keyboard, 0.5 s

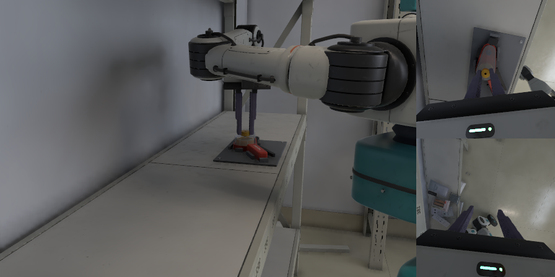R 593 206 1219, 0 100 0, 97 0 -26, 71. L 106 242 1119, 0 100 0, 100 0 4, 23. Base. Camera 303, 0 23 97, 100 0 0

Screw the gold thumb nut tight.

L> q7 z13
